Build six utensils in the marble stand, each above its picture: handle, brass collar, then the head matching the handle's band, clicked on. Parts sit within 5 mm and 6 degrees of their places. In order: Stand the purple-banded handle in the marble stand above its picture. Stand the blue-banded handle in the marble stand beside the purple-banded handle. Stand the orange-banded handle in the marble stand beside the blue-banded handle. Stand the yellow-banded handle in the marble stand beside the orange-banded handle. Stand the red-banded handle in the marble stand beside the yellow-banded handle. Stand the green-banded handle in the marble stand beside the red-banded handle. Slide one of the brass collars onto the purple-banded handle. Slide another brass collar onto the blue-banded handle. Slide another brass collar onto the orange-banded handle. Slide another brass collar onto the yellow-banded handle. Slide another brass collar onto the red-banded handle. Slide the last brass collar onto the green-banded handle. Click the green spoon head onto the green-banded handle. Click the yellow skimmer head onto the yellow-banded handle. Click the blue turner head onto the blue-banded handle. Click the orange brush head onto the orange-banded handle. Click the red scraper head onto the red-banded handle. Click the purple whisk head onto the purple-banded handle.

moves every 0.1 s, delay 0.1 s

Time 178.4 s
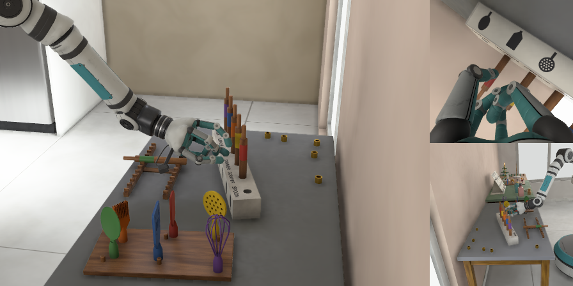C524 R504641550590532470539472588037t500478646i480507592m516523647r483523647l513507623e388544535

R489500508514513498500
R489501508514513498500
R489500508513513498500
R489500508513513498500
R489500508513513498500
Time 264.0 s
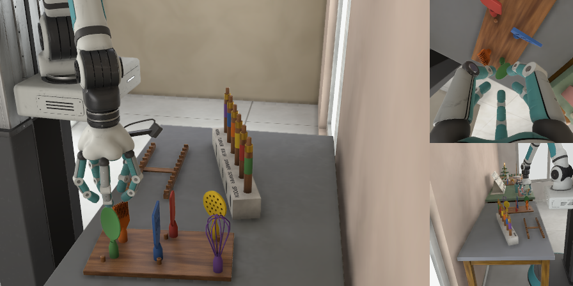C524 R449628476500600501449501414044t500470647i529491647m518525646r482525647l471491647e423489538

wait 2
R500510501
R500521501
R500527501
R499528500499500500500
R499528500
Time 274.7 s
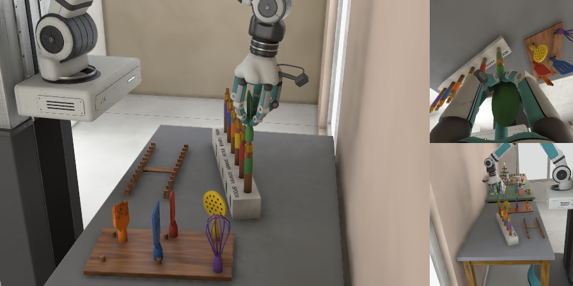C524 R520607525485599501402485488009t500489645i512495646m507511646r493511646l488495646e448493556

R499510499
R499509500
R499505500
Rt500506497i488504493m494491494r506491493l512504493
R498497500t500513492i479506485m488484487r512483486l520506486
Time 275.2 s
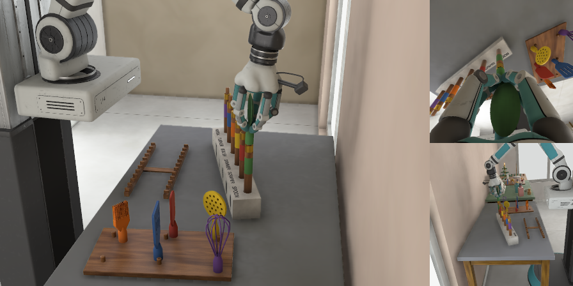C524 R521611525485599501402485488007t500489645i512496646m507510645r493510645l488496646e450494556

R498494500t500514491i477507483m487481485r514481484l523506484
R499493500m488483486r513483485
R499493499l521506485
R499495499i478505484m487484486
Ri477504484
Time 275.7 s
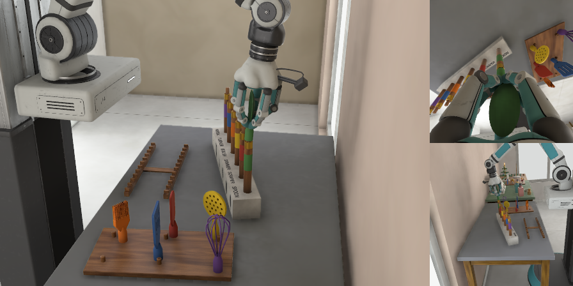C524 R520609525485599501402486488003t500492643i511498645m506508644r494508644l489497645e449493556

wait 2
Rl522505485
hold
R498499500
hold
R498498499
hold
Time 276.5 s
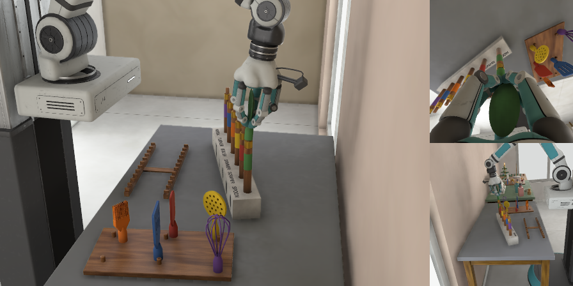C524 R520609525485599501402486488003t500492643i511498645m506508644r494508644l489497645e449493556

Rt500511493i477503484m487484485r513484486l522504484
R499500500
R499503500
R499507500
R499509500
R499509500
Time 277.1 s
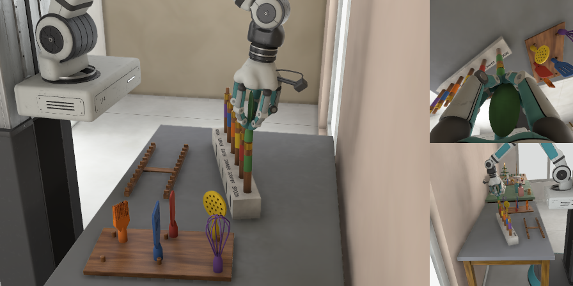C524 R520611525485599501402486488003t500491643i511497645m506508644r494508644l489497645e449493556

R498508499
R498511500
R498513500m486484485l523503484
R498517500t500512492i477506483m487483485r513482484l522506484
R497521500t500513492i476506482m487482484r513481483l523507483
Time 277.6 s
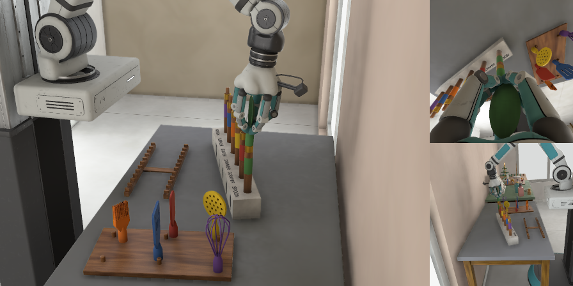C524 R521613525486599500402487488002t500492643i511498645m506508644r494508644l489497644e451494555

R496524500t500513492i475506482m486481483r514480482l524506482
Rt500514491i474506480m485479481r515479481l525506481
R496522501t500515491i473506479m485478480r515478480l526506480
R496516501i472506478r516477479l527506479
R496508500t500515490
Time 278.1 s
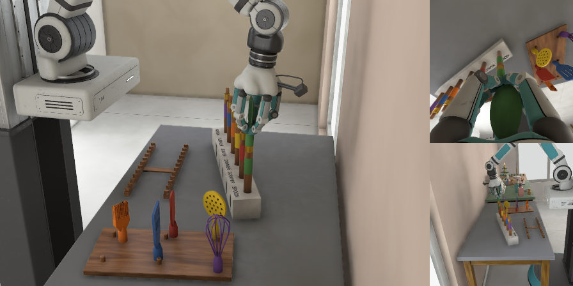C524 R521613525487599500402487488002t500493641i511500644m505509643r495509644l490499644e451494555

R496501500
R497494500
R498494500
R498495500t500515490i473506479m485479481r515479480l526508479
hold
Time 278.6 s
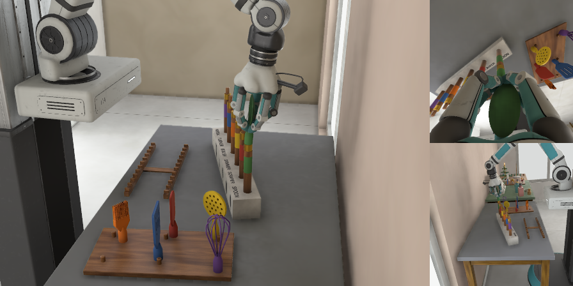C524 R520612525486599501402486488002t500493642i511499644m506508644r494508644l490498644e450494556

R498499499500500501500t500514491r515480481l526508480
R499499499i474506480m486480481l525507480
hold
Rt500513491i474506481m486481482r515480482l525507481
R498500500t500513492i475505481m486481483r514481483l524507481
R498502500
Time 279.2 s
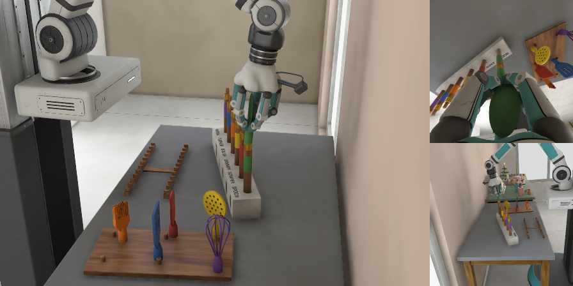C524 R520611525485599501402485488002t500493642i511499644m506508644r494508644l489498644e450494556

R499503500t500512492i475505482l524507482
R499502500i476505482m487482484r514482483l523506483
Ri476505483r513482484
hold
Rt500511493i477505483m487483485r513483484l522506483
Rt500508495i482504488m490487489r510487489l517505488
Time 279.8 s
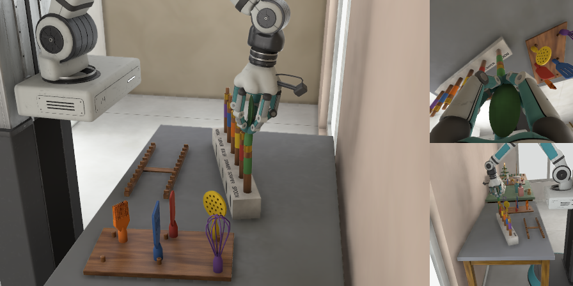C524 R520612525485599501402485488002t500493642i511499645m506509644r494508644l489498644e450494555

Rt500503499i494501497m497495497r504495497l506502497
Rt500499500i500499500m501500500r500501500l499500500
Ri501500500
Rt500499500m500500499r500500499l500500499
Rt500499500i500500499m500500499r500500499l500500499
Rt500497500i502499499m501502499r499501499l498499499
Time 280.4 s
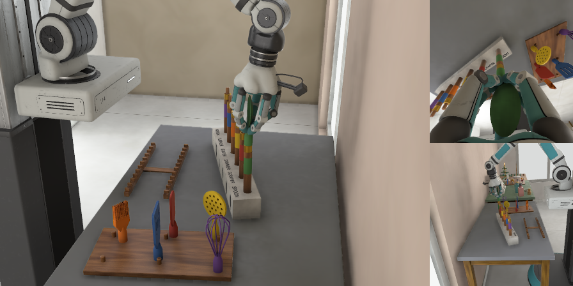C524 R520612525485599501402485488007t500492643i513499646m508511645r493510645l487497645e450494555

Rt500490501i508496499m504505500r496505500l494497500
Rt500482503i512494501m506509501r493509501l489495501
Rt500481503i513494502m508511502r491512502l487495502
Rt500488503m507509502
Ri505497501
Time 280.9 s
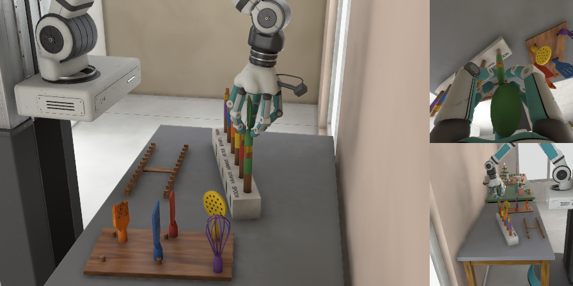C524 R520612525485599501402485488036t500472646i525493646m514520646r486520646l475492646e451494555

hold
Rr499501500l499499500
Rr499501500
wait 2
R500489500
R502477500
R502465500
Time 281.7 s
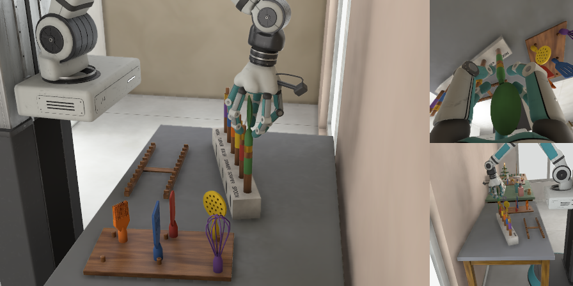C524 R520611525485599501402485488044t500469647i528491647m518524647r482524646l472491646e450494556

R500457499
R498456499
R497462497
R492474488501497499500
R486486478501493499500
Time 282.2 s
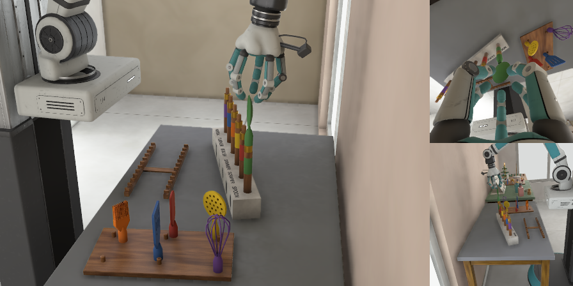C524 R521590525485599501402485488044t500469647i528491647m518524647r482524647l472491646e442489559

R480500470502489499500
R478512466503486498500
R479524467503485497500
R480533471502484497500
R483538475502483498500
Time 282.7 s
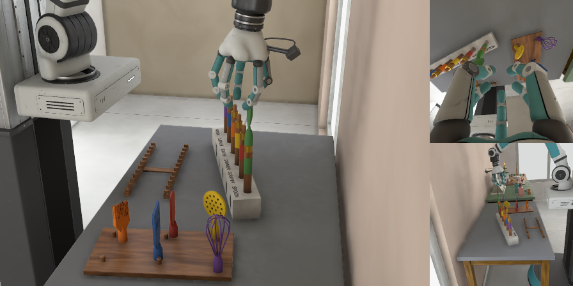C524 R511592509488599502406490466044t500469647i528491647m518524647r482524647l472491646e438489554

R485541478502483498500
R486543480503483497500
R487543482503484497500
R489541486502485497500
R492536490501487498500
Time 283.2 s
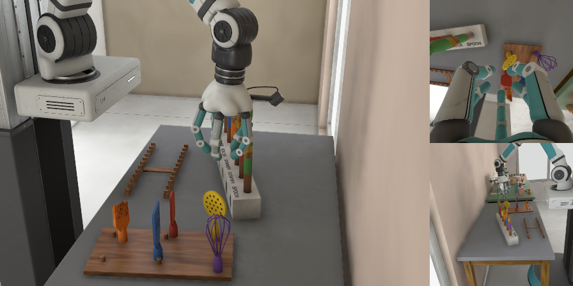C524 R504616497492600505422497438044t500469647i528491647m518524647r482524647l472491646e444494544

R495526494501491498500
R497517497501494499500
R498508499
hold
hold
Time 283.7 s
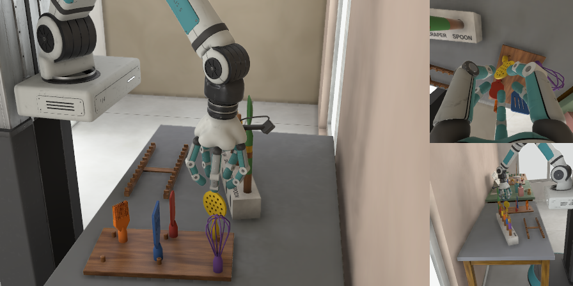C524 R502629493493600506432500426044t500469647i528491647m518524647r482524647l472491646e448498538

hold
hold
R500499501
hold
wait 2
R499510501
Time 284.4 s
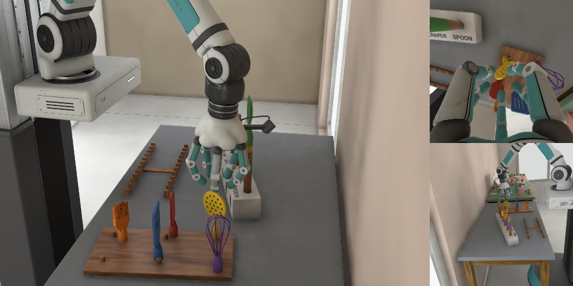C524 R502629494493600506432500427044t500469647i528491647m518524647r482524647l472491646e448498539

R500520501
R500525501
R499526500
R498526500
R498525499
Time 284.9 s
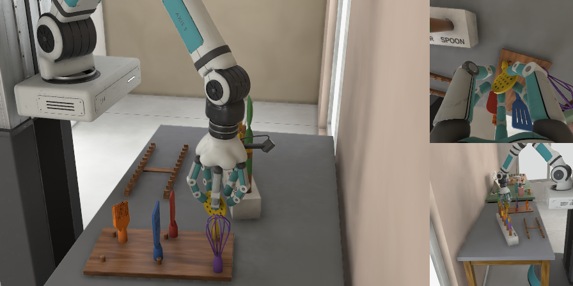C524 R502641494493600506432500427044t500469647i528491647m518524647r482524647l472491646e453503535

R498522499
R498517499
R498508499
hold
hold
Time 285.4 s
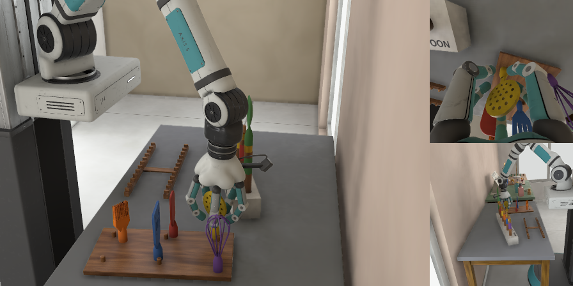C524 R501650493493600506432500427044t500469647i528491647m518524647r482524647l472491646e457508531

hold
Rt500503500i498501500m499499500r501499500l501501500
Rt500506500i495502500m497496500r503496500l505502500
Rt500509500i492503500m495493500r505493500l508503500
Rt500510500i490503500m493491500r506491500l510503500
Rt500511500i489503500m493490500r507491500l511503500
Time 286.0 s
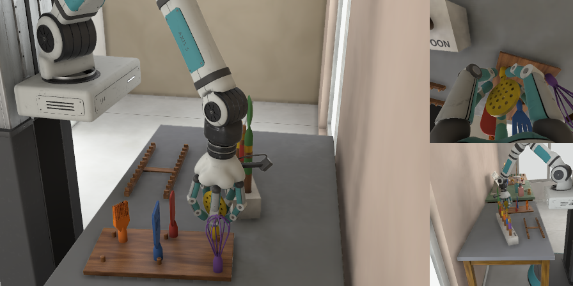C524 R501650493493600506432500427032t500477647i523493647m514519647r486520647l477493647e457508531

Rt500506500i489503500m493491500r507491500l511503500
Rt500506499i494502499m496495499r503495499l506502499
Rt500502499i498501499m498498499r501498499l502501499
Rt500505498i494503496m496494496r504494496l506503496
Rt500508495i488505492m493489492r508489492l511505492
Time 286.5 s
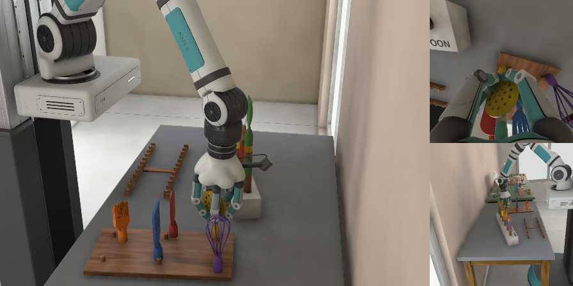C524 R501650493493600506432500427013t500487646i514494647m508512647r491513647l486495647e457508531

Rt500512493i482507488m489484488r511485488l517507489
Rt500508495i486506491m491487490r509488491l513506491
Rt500501500i496503498m497495497r503496498l504503498
Rt500498501i498502499m499497499r501498499l501502499
hold
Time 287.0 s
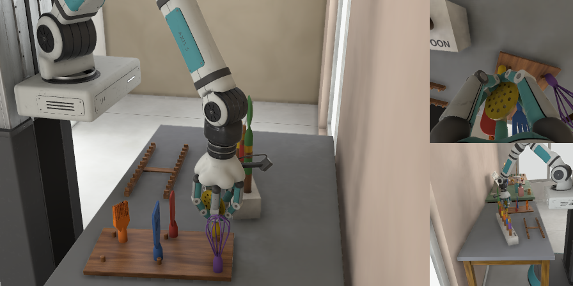C524 R501650493493600506432500427008t500490645i512494646m507511646r493511646l488495645e457508531

Ri498503498
Ri497503498
hold
hold
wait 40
R499491500
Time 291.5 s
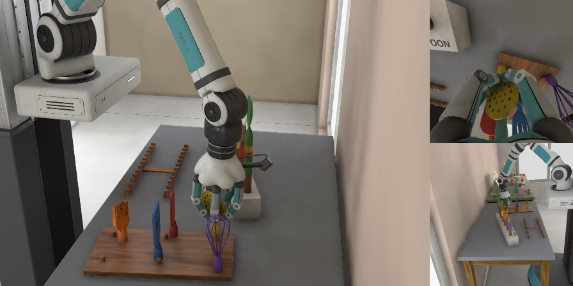C524 R501650493493600506432500427010t500488645i512494646m507511647r492512646l488495645e457508531

R499481501
R497472506500501499500
R495466512500503500500
R491463520500507500500
R488462528500510500500
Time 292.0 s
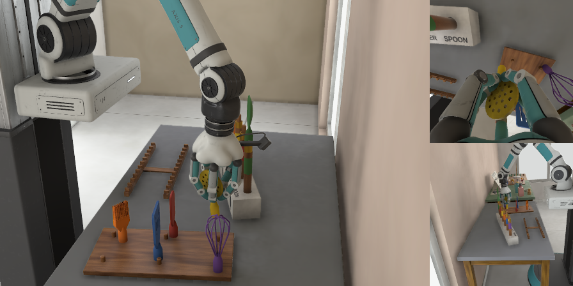C524 R500637497494600506430500429010t500488645i512494646m507511647r492512646l488495645e451501536

R487462533500511500500
R489464535501512500500
R491466537501512501500
R493467539501511501500
R496469540500511500500
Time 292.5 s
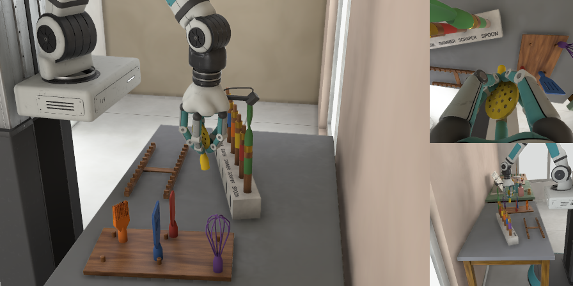C524 R494617516495600507416500446010t500488645i512494646m507511647r492512646l488495645e436488553

R500471541500512500500
R506475543501512500500
R512478544501511500500
R519483542501511500500
R524487541501511500500
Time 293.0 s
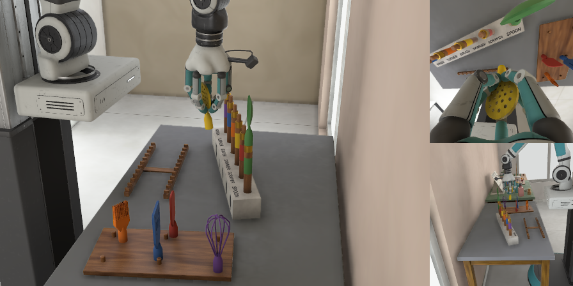C524 R497603540497600507406500466010t500488645i512494646m507511647r492512646l488495645e422483566

R529492538501511500500
R530497534501510500500
R527500527501509500500
R522501520501507500500
R516501514501505499500
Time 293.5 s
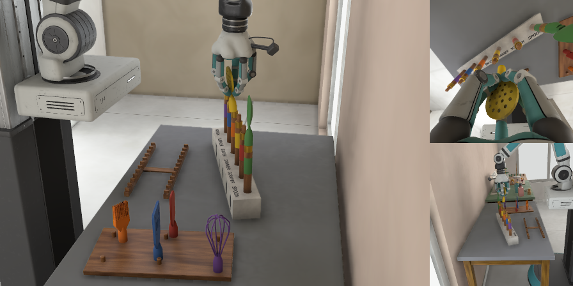C524 R512601559498600508401499484010t500488645i512494646m507511647r492512646l488495645e428484568

R510502509501503499500
R504501504
hold
hold
hold
hold
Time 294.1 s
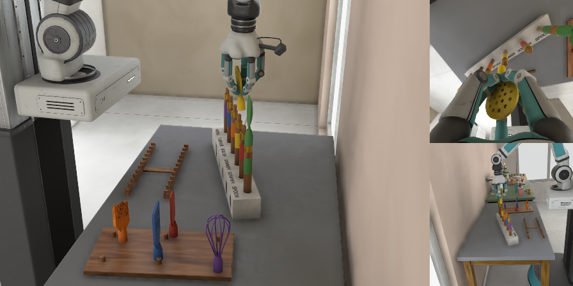C524 R516602562499600509401500488010t500488645i512494646m507511647r492512646l488495645e432485569

hold
R498499498
hold
hold
hold
R499499499
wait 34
R499501498500500503500
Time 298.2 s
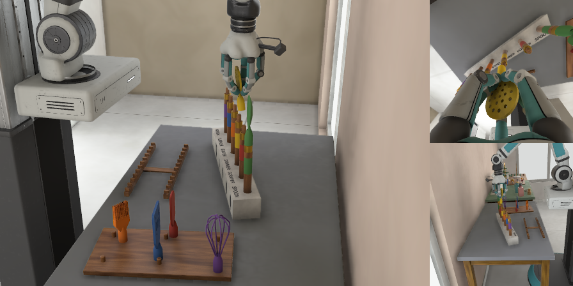C524 R516602562499600509401500488010t500488645i512494646m507511647r492512646l488495645e432485568

R499503498501500507500
R500506498502500508500
R500508498501500507500
R500509498501500504500
R499508499
